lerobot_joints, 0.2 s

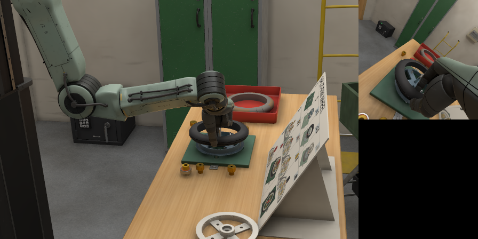R joints -18 9 92 45 -95 -79, 449 279 85, -3 13 -99, -24 96 13, 9, tips 19 36 148, 21 73 151, 8 54 75, -14 52 68. Torso joints 828. Camera 1049 -1081 804, -42 81 -41, 89 45 -5
{"j1.pos": -17.7, "j2.pos": 9.3, "j3.pos": 91.8, "j4.pos": 44.8, "j5.pos": -95.1, "j6.pos": -79.4, "grip.pos": 8, "thumb_x.pos": 19.3, "thumb_y.pos": 35.5, "thumb_z.pos": 148.3, "index_x.pos": 21.2, "index_y.pos": 72.6, "index_z.pos": 150.6, "middle_x.pos": 8.0, "middle_y.pos": 54.1, "middle_z.pos": 75.4, "ring_x.pos": -14.2, "ring_y.pos": 52.0, "ring_z.pos": 67.8, "t1.pos": 827.6}

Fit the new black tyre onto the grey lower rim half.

{"j1.pos": -18.0, "j2.pos": 9.2, "j3.pos": 89.5, "j4.pos": 45.1, "j5.pos": -93.3, "j6.pos": -80.7, "grip.pos": 0, "thumb_x.pos": 20.4, "thumb_y.pos": 48.1, "thumb_z.pos": 144.8, "index_x.pos": 23.3, "index_y.pos": 58.6, "index_z.pos": 146.3, "middle_x.pos": 8.0, "middle_y.pos": 54.1, "middle_z.pos": 75.3, "ring_x.pos": -14.3, "ring_y.pos": 52.0, "ring_z.pos": 67.8, "t1.pos": 827.6}
